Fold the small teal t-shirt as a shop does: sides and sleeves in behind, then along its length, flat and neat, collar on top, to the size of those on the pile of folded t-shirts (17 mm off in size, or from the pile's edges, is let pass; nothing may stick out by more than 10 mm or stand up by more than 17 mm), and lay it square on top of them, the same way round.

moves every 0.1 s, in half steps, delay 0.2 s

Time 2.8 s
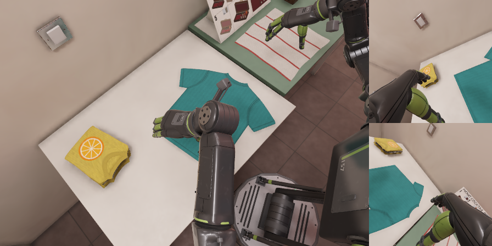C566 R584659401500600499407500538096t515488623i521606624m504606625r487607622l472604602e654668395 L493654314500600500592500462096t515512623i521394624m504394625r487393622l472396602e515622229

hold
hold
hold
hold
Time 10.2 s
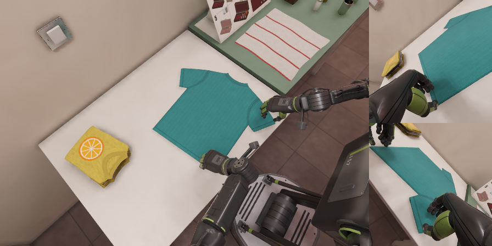C566 R585726359500600500410500544030t515525624i521570625m504569625r488570622l473572609e681687372 L523726309500600500581500441027t515474624i521432625m504432625r488431622l473429609e507660229

R500510496501500503500 L506514497
R502510497 L506514497
R504510498502500501500 L504510498502500501500
R501508498 L504508498
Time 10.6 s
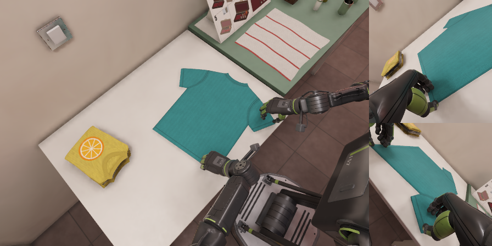C566 R585729358498600501410498545030t515525624i521570625m504569625r488570622l473572609e682688370 L524729309498600501581502441028t515474624i521432625m504432625r488431622l473429609e508662229

L502504497502500501500
L501500498
hold
hold
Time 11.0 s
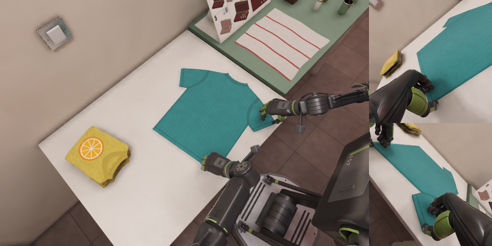C566 R586731358498600501410498545030t515525624i521570625m504569625r488570622l473572609e682688370 L524731309497600502580504441028t515474624i521432625m504432625r488431622l473429609e508663229

R502500497 L501502498
R501502498 L501504498
R501502498
hold
hold
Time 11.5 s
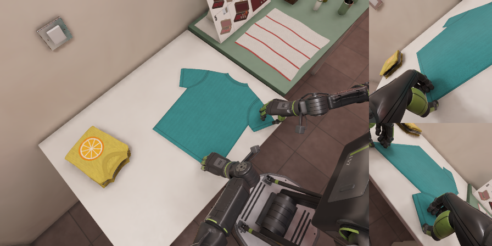C566 R586731358498600501411498545030t515525624i521570625m504569625r488570622l473572609e682688369 L524732309497600502580504441028t515475624i521432625m504432625r488431622l473429609e508664229

Li501499500
hold
R498502499 L497502501
R498504499 L495506504
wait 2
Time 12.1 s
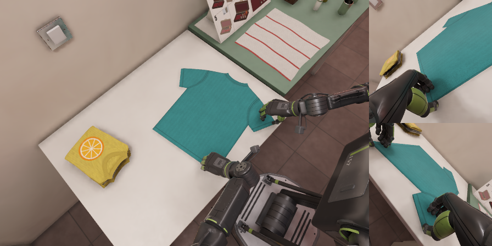C566 R585732358498600501410498545030t515525624i521570625m504569625r488570622l473572609e682689369 L524732310498600503580504441030t514476624i521432625m504432625r488431622l473429609e508664229

hold
Lt501497500
Lt502497500i500499501m499500501
R497500501 Lt502496500
Rt500499501 Li499499501
hold
Lt502497500i500499500m500499501
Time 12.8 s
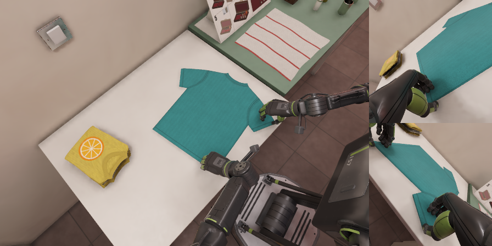C566 R585732358498600501410498545030t515524624i521569625m504569625r488570622l473572609e682689369 L524732310498600503580504441028t515475625i521432626m503433625r488431622l473429609e508664230

hold
Rt500502500r500496500l500495500 L498506499t501497500i500502500m501500500r500506500l500506500
R497502501t500509498i500496499m500498499r500494500l500494500 L498504499i500501500m500501500r500502500l500502500
Rt501517495i500492498m500496499 L497504501m500501500r500504500l500504500
R496502502t503528490i500486496m500493498 L495502501t500492498i500504499m500503499r500505500l500505500
R496500502t504532485i500483494m500491497l500499500 Lt501484496i500508498m500504499
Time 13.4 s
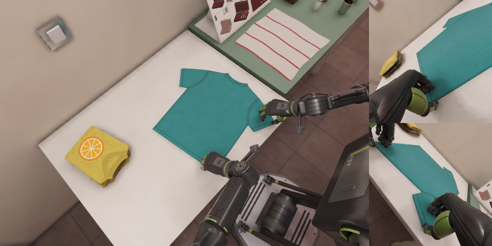C566 R585732358498600501410498545028t515526625i521569625m504569625r488566622l472568609e682689369 L524731310497600503580504441026t515474625i521433626m504433625r488434622l473432609e508664230

R495498501t503525488i500486495m500491497r500499500l500498500 L497502501t502474491i500513496m500507498r500504500l500504500
Ri499487496m500493498r500497500l500497500 L497502501t504467484i499518493m501509496r500502500l500502500
R498498499i499485495m500495499l500496500 Lt503474486i499516494m501509497r500502500l500502500
R497498501t504512494i499486495m500494499r500496500l500496500 L498498499i499516494m500507498r500503500l500503500
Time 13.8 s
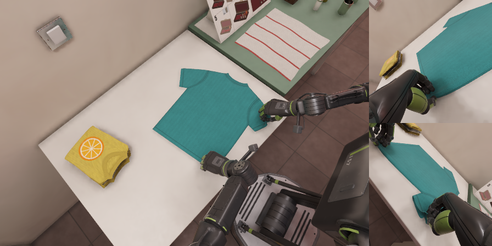C566 R584733359498600501411498545000t515551616i521559623m504560622r488563622l472566609e681689369 L523732310497600502581504441005t516459621i521441624m504438624r488439622l473437609e508664230

Rt504514493i499486495m500494499r500496500l500496500 L497498501m500505499
R497498501t504512494i499488495r500496500l500496500 L496500502t504478488i500518493m500506498r500503500l500503500
R497498501t500483508i499502502m500500502l500498500 L497500501t504477488i500519493m500506498r500503500l500503500
R497498501i499501502m500500502 L497500501m500507498
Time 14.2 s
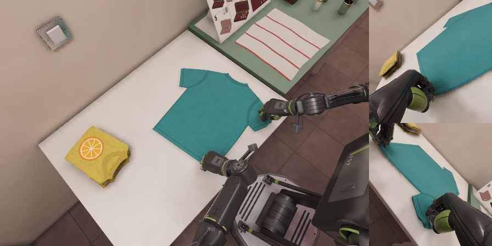C566 R583733359498600501410498545000t515554616i522556623m504557623r488559622l472561609e680690369 L522732311497600502580503441000t516453619i520442624m504444623r488442622l472440609e508663230

R498498499i499500502 Lt503477487i498519492r500503500l500502500
Rt501500501i500499499r500497500l500497500 Lt503479489i497518493m501508498r500503500l500503500
Rt502512496i500496498m501498499 Lt502483492i496516494m501507498
Rt502515495i500495498m501497499 Lt503480489i496518493r500502500
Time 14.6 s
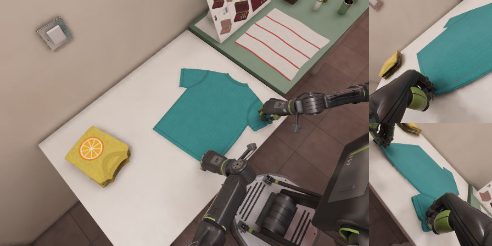C566 R583733360498600501410498544001t515540623i521557625m504556625r488557622l472559609e680690369 L522732311497600503580504441000t516452619i524443625m504444624r488445622l472443609e508663230

Rt503523489i499489495m501494497 Lt504476486i497520491m500509496r500502500l500502500
Rt505529483i499483492m500492496 Lt505475485i498522490
Rt505528483r500499500
Ri498482492l500499500 Lm501509496
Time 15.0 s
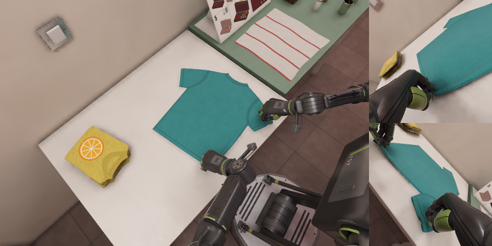C566 R583733360498600501410498545000t515549621i521556624m505554624r488554622l472556609e680690369 L522732312497600503580504441000t515452620i520443625m504445624r488448622l472446609e508663230

Rt505523485m501493497 Lt505474485r500501500
Rt500489506i499499501m500499502r500495500l500495500 Ll500501500
Rt502491506m501498502l500494500 Li497522490m502509495
Ri503495500m500497501r500495500 Lt504474484m502510495r500501500
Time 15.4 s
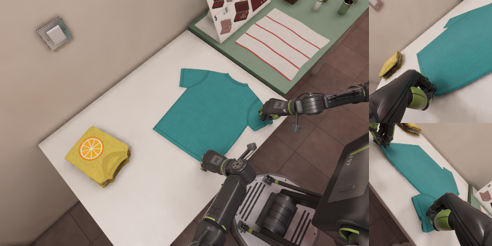C566 R583733360498600501410498544000t514554619i517558625m504554624r488553622l472555609e680690369 L522732311497600503580504441000t516451620i523443625m503446624r488449622l472447609e508663230

Rt501496502i501493499m500495500 Li497523490
Rt500497502i500492499m500494500
R499500497500500500500i500491499
R501496498i499491498 L501500498t504473484l501501500
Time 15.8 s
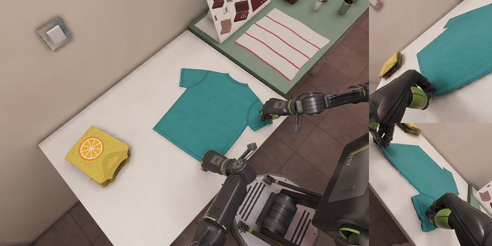C566 R583732360498600501410497545000t514550623i522557627m503551626r488547622l472549609e680690369 L522732312497600503580504441000t516451620i522443626m504446625r488450622l472448609e508663230

R500492500t501506498i498491497m501495498 L501494498498500499500i497523489
R500486500t503522490i497484493m501492495 L501490498497500498500
R498482499t506536480i497477489m502488493 L499484497498500496500m500511495
R498482499t507539477i498475488m502487492 L498484499
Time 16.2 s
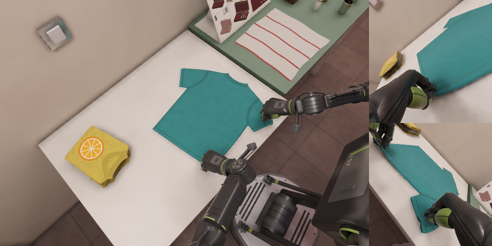C566 R582731360498600501411498545000t514548624i522554627m504548627r488547622l472549609e679690370 L522731311498600502581503441000t516451621i522443626m504446625r488450622l473449609e508662230

R499484497 L500486500498500499500
R501490498m503488493 L501490498498500499500r500501500
Rt502490502i499498499m502503499r500504500l501504500 Lt505473483
hold
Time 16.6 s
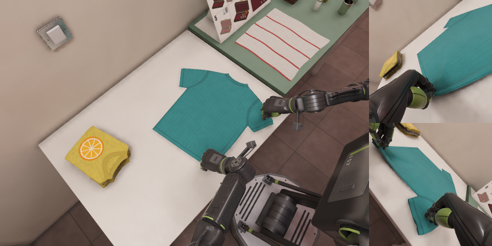C566 R582728360498600501410497545000t513553622i522553626m502548626r488547622l472549609e679690371 L521729311499600500581501441000t515451621i522443626m503446625r488450622l473449609e507661230

hold
Rt501504497i499489497m500499499l500501500
Rt502511494i499486495m500497499
Rt501505497i499489497m500499500
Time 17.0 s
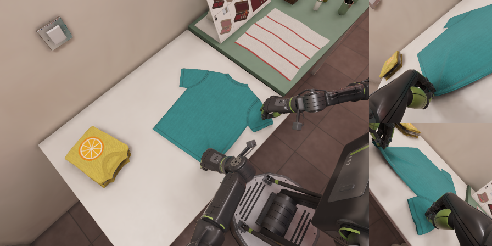C566 R582728360498600501411498545000t515549622i522555627m504549625r488551622l473553609e679690371 L522728311500600500581500441000t515451621i522443626m503446625r488451622l473449609e507661230

Rt500496500i500496499m499502501
Rt499493501i500499500m499503501
Rt499495500
Rt499497500
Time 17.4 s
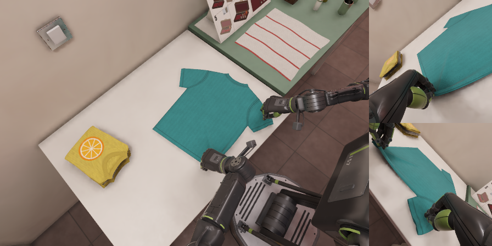C566 R582728360498600501411498545000t514548622i523553626m504547625r488551622l473553609e679690371 L522728311500600500581500441000t515451621i522443626m503446625r488451622l473449609e507661230

hold
R502498497500502500500t499496501i500499500m499504502r500501500l500501500
R502498492502506501500t499492502i501502501m499506502r500503500l500504500
R503498490502508501500t499487502i501508501m499510502r500507500l500505500
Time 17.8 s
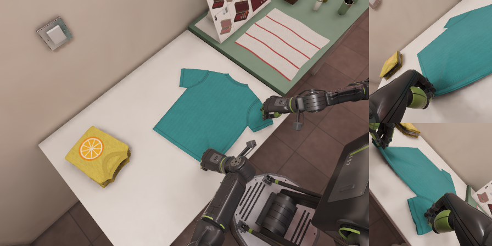C566 R582728360498600501411498545000t514547621i523553626m503548625r488551622l473553609e679690371 L522728311500600500581500441000t515451621i522443626m503446625r488451622l473449609e507661230

R504498489501510503500t499490501m499506500r500505500l500505500
R504500489501512503500t500490500i499512501m499509500r500508500l500507500
R504500489502512501500t500495501i499504500m500504500r500504500
R504500489502514501500t501494501i498504499m501507500r500505500l500507500
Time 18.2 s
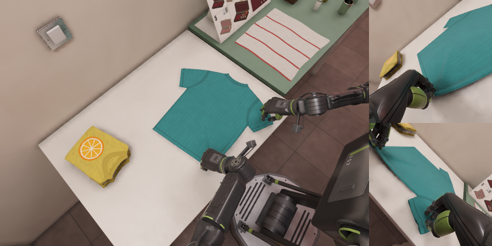C566 R583728358497600502414496552010t513534622i524561627m502557626r488558622l473559609e678693367 L522728311500600500581500441000t515451621i522443626m503446625r488451622l473449609e507661230

R504502489501514503500r500504500l500505500
R503502490501514503500t501495501i499504499m501506500r500506500l500506500
R504502493502514501500t501498500i499503499r500504500l500503500
R503504495502512501500t501496500i500504499m501504499r500505500l500504500
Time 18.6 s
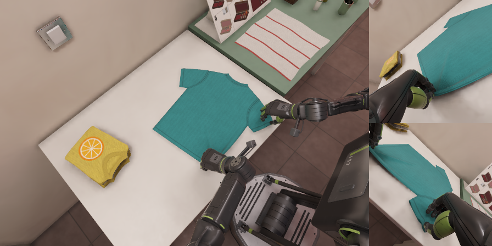C566 R583729356496600503420495559020t514529623i522564626m503564626r488563622l473566609e678696364 L521728311500600500581500441000t515451621i522443626m503446625r488451622l473449609e507661230

R503506495502510501500r500503500l500503500
R502508497502506501500t501498501i500501500
R502510497
R501512498
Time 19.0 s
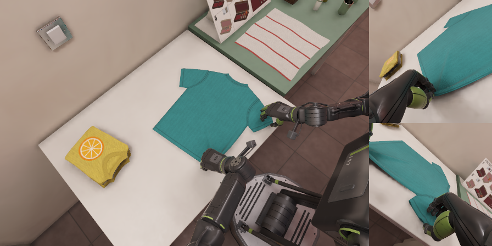C566 R584730355495600505425493566028t515525624i522569625m504568625r488569622l473570609e677699359 L521728311500600500581500441000t515451621i522443626m503446625r488451622l473449609e507661230

R501510498
R501504498
hold
hold
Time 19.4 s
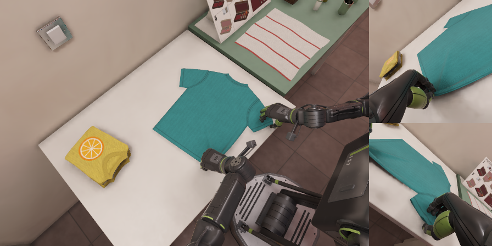C566 R584732355495600505425493566028t515525624i521568626m504568625r488569622l473571609e678700358 L522728311500600500581500441000t515451621i522443626m503446625r488451622l473449609e507661230

R500504500t500504499i499497499r500494500l500494500
R499504502t501513497i499493498m500497499
R498504503t502526492i499487496m500494498
Rt504535485i499482494m501490497
R497500501t504529486i500484494m501491497r500498500l500498500
R497498501i500486495m500492498r500497500l500497500
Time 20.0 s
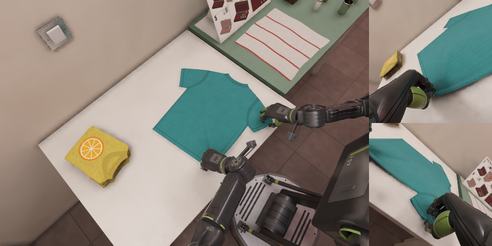C566 R583733356495600505425493566004t516542620i520559623m504565624r488563622l472565609e678700358 L522728311500600500581500441000t515451621i522443626m503446625r488451622l473449609e507661230

R499498502t504516492i500485495r500496500l500496500
R499498502t503514493i499484494m500494499r500496500l500496500
Rt503515492i498483493m501493498r500496500l500496500
R499500502t504516491i498483493m501492497r500496500l500496500
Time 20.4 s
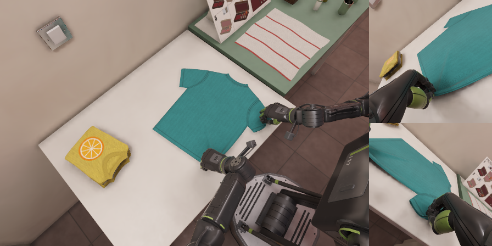C566 R583733356495600505425493566000t516552616i522557623m504559623r488560622l472562609e677700359 L521728311500600500581500441000t515451621i522443626m503446625r488451622l473449609e507661230

R497500501t504516491
Ri499482492m500492497r500497500l500498500
R500500500t504516491i498483493l500498500
Rt504517491i498482493m500491497
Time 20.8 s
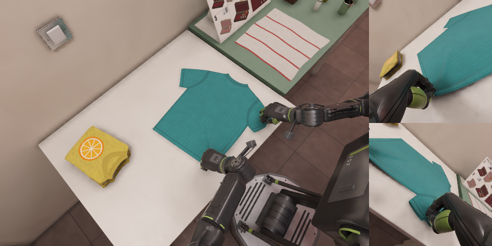C566 R582733357495600505425493566000t515553617i522556624m504558623r488556622l472557609e677700359 L522728311500600500581500441000t515451621i522443626m503446625r488451622l473449609e507661230

Rt505518490i499481492r500499500
Rt505519489i499480491m501491496r500498500l500499500
Rt505520488m501490496l500498500
hold
Rr500499500
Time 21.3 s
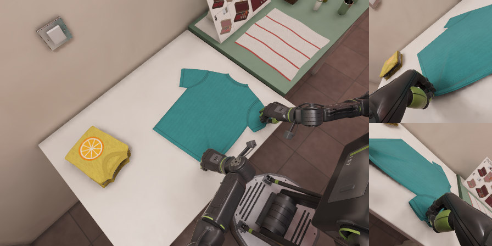C566 R582733357495600505425493566000t515553618i524552624m504558624r488553622l472555609e677700359 L522728311500600500581500441000t515451621i522443626m503446625r488451622l473449609e507661230

Rt504515491i496489495m501492497r500499500l501499500
Rt504514491r500499500
Rt500485509i498504504m500499502r500495500l500495500
Ri498503503m500498502
Ri499500502m500497501
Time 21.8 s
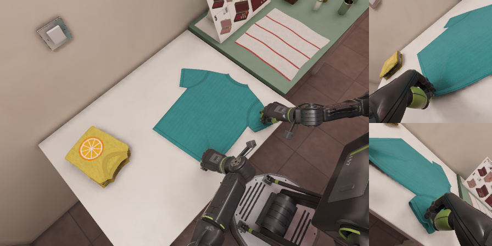C566 R582733357495600505425493566000t515559616i523548622m504554623r488551622l473553609e677700359 L521728311500600500581500441000t515451621i522443626m503446625r488451622l473449609e507661230

Rt501490506i499496499m500495500
Rm500494500
hold
Rt502498500i498492497m501495497
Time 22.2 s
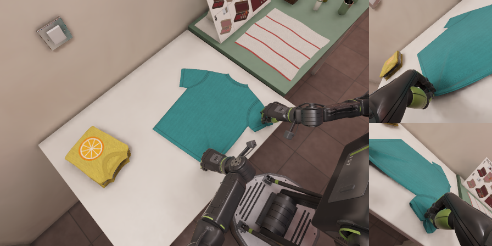C566 R582732357494600505425492566000t514556620i523551626m503552626r488547622l472549609e676700359 L521728311500600500581500441000t515451621i522443626m503446625r488451622l473449609e507661230

Rt504513492i497484493m502491495
Rt506525483i496476489m502487493
Rt506525483i497476488m502487493
Rt506524484
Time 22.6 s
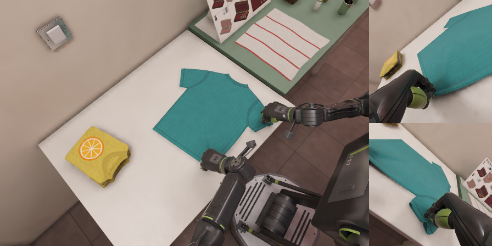C566 R582732357494600505425492566000t513556620i521551626m503551626r488547622l472549609e676700359 L521728311500600500581500441000t515451621i522443626m503446625r488451622l473449609e507661230

Rt505524484
Rm500487493
hold
hold
hold
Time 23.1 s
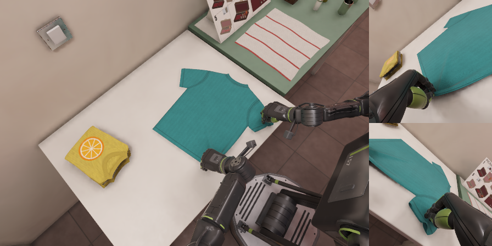C566 R582732357495600505425493566000t514557619i522550625m504550626r488547622l472549609e676700359 L521728311500600500581500441000t515451621i522443626m503446625r488451622l473449609e507661230

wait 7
R501496498498500499500
R500492500497498498500
R499492502
hold
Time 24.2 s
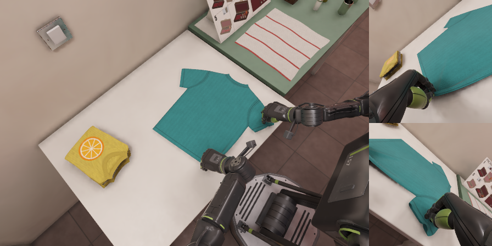C566 R582732357495600504425493566000t513558619i521549625m502550626r488547622l472549609e676700359 L521728311500600500581500441000t515451621i522443626m503446625r488451622l473449609e507661230

hold
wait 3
Rt503494503i499497499m502499499r500504500l500504500
Rt502492504i500499498
Rt501490505i500499497m501499499
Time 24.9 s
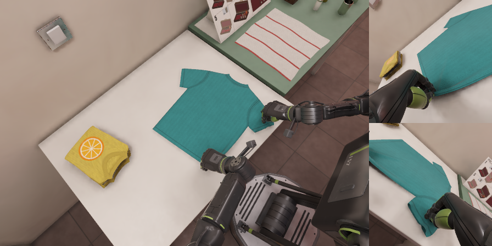C566 R582732357495600503424494565000t513558619i521549625m502550626r488547622l472549609e676700360 L521728311500600500581500441000t515451621i522443626m503446625r488451622l473449609e507661230

Rt502500501i499492495m501495497r500497500l501500500
Rt503513493i498484493m501490495l500497500
Rt505524484i497478490m502486493
Rt506523484m502487493
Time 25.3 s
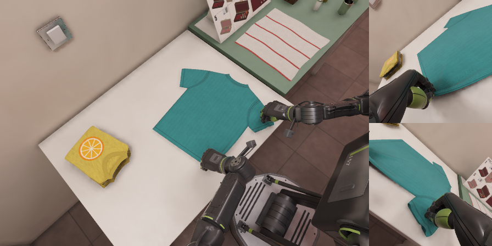C566 R582732357495600503424494565000t514557620i522550624m503551626r487549622l472552609e676700360 L521728311500600500581500441000t515451621i522443626m503446625r488451622l473449609e507661230

Rt508523484i500477490
hold
hold
Ri497477488
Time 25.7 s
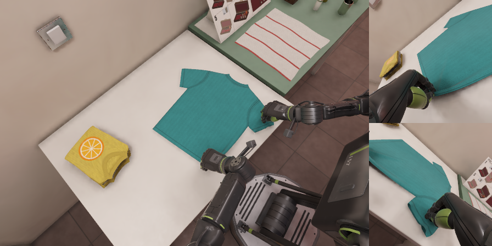C566 R582732357495600503424494565000t514558619i521550625m504551626r488547622l472549609e676700360 L521728311500600500581500441000t515451621i522443626m503446625r488451622l473449609e507661230

hold
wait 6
R503494499500494500500t505521486i497481490m501489493r500501500
R504490500500486500500t503507495i498490495m500495496r500504500l500503500
R504488500500482500500t501488503i499504500m500504499r500510501l500508500
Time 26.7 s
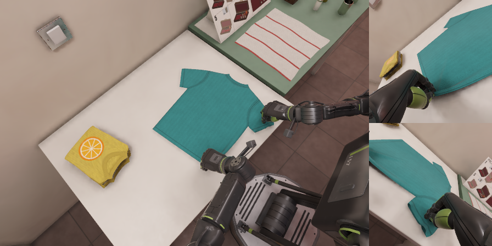C566 R582731357495600503423494564000t514557619i522549625m504550626r488547622l472549609e676699361 L521728311500600500581500441000t515451621i522443626m503446625r488451622l473449609e507661230

R504488500500480500500t500480506i499506501m499506500r500510501l500511501
R505488503500476500500t501477506i501512502m500509501r500508500l500508500
R505488503500474500500t500478505i501509502m500507501r500505499l501505500
R505490503500472500500t500476505i501512503m500509501r500505499l501505499
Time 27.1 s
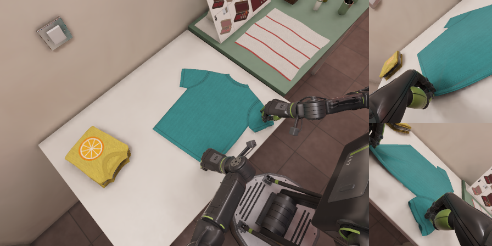C566 R583729358495600503414495551000t514556618i522550624m503553624r488557622l472559610e679693366 L521728311500600500581500441000t515451621i522443626m503446625r488451622l473449609e507661230

R506492501500468500500i502512504
R508494502500464500500t499475506i503516505m500510503r500505500l500505500
R505496503500462500500t499475506m500510503
R505498503500462500500t498474506i503517505m500511503r500504500l500504500
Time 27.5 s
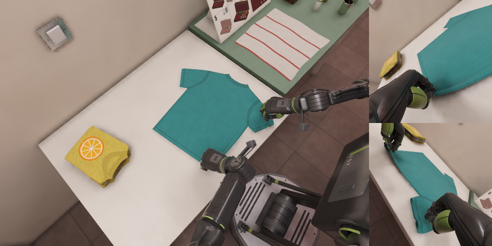C566 R584728359495600501404495529000t514552616i522548623m503555623r488562621l473564609e683682374 L522728311500600500581500441000t515451621i522443626m503446625r488451622l473449609e507661230

R506498501500464500500t500489501i500507500m500505500l500503500
R506496501500466500500t500495501i499506500m500504500r500503500l500503500
R506496501500468500500t501496501i499505499m500504500r500504500l500503500
R506496501500470500500t501498501i498502499r500503500l500503500
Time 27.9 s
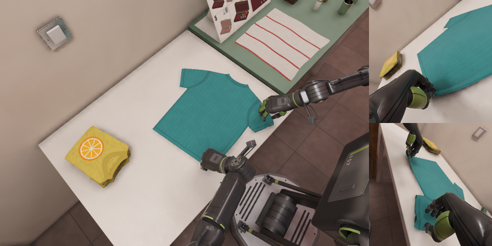C566 R585728360495600500400495505023t512527622i524566628m503565626r488566621l473568609e684673380 L522728311500600500581500441000t515451621i522443626m503446625r488451622l473449609e507661230

R504498500500474500500t501498501i498501499r500503500l500503500
R504498500500478500500t501499501
R503498502500482500500
R503498499500488500500i500500499
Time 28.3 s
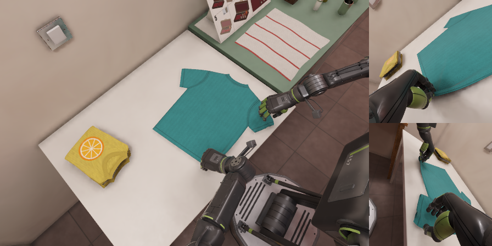C566 R586728361495600499402495481030t513524624i522569627m503569626r488570621l473572609e684664385 L522728311500600500581500441000t515451621i522443626m503446625r488451622l473449609e507661230

R501498498500496500500t501501501i499500499
hold
hold
hold
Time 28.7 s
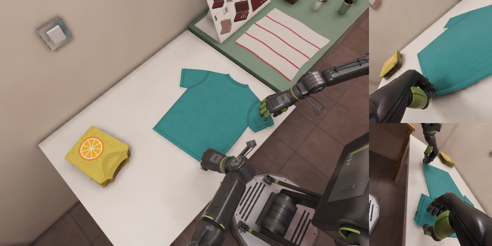C566 R586728361495600499403495476030t514524625i521569626m503569626r488570621l473572609e683663385 L522728311500600500581500441000t515451621i522443626m503446625r488451622l473449609e507661230

hold
R500496496
R501496494
hold
R501498498
hold
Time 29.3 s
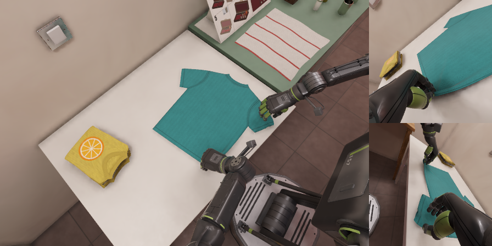C566 R586728360495600499403495477030t515525625i521569626m503569626r488570621l473572609e683663385 L522728311500600500581500441000t515451621i522443626m503446625r488451622l473449609e507661230

R501498498
R504500498
R506502494
R509504493
R509506493
R506510494
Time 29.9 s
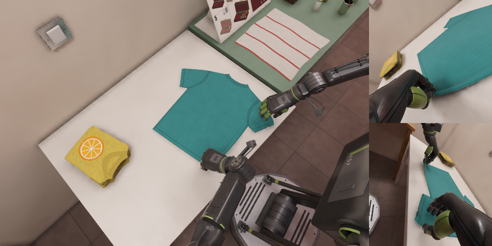C566 R587728360495600499403495477030t515525625i521569626m503569626r488570621l473572609e684663385 L522728311500600500581500441000t515451621i522443626m503446625r488451622l473449609e507661230

R505510496
R502510497
R501510498
R501510498
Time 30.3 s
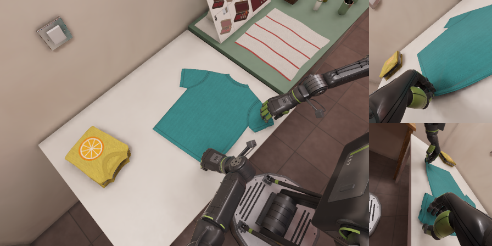C566 R588730359495600499403495477030t515525625i521569626m503569626r488570621l473572609e684663385 L522728311500600500581500441000t515451621i522443626m503446625r488451622l473449609e507661230

R501508498
hold
hold
R499502497t501502500i500498500m501498500r500498500l500498500
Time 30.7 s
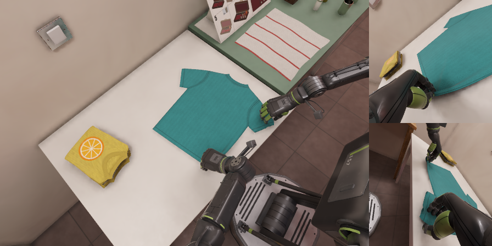C566 R588733359495600499403495477030t514524625i521569626m503569626r488570621l473572609e684664384 L522728311500600500581500441000t515451621i522443626m503446625r488451622l473449609e507661230

R498502496m501499500r500495500l500495500
R495502497t501510498i500495499m500497499r500493500l500493500
R495502497t502520495i500491498m500495498r500494500l500494500
R495500497t503530489i500486495m500492497r500496500
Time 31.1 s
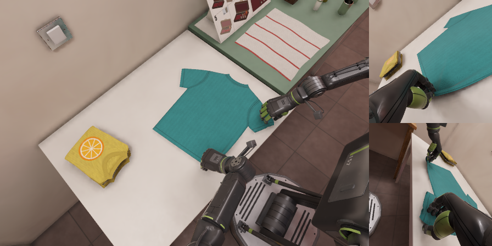C566 R588733359495600499403495476027t515525625i521567625m504567625r488566622l472567609e684665384 L522728311500600500581500441000t515451621i522443626m503446625r488451622l473449609e507661230

R495498497t504534483i499481493m501489496l500498500
Rt503525487r500497500l500498500
R498498496t503520490i499486495m500493498l500498500
Ri500485495m500493498r500497500l500497500
